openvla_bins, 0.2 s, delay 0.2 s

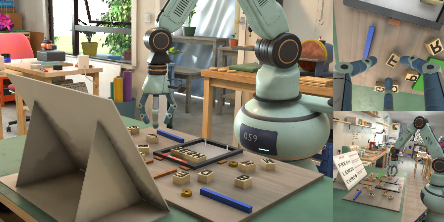R -32 32 1305, -2 97 23, -89 9 -45, 53, tips 0 -34 146, 29 17 146, -30 17 146. Base. Camera 412, 2 -97 -23

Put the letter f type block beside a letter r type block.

128 141 130 130 129 128 94 128 128 128 128 128 128 128 128 128 128 128 128
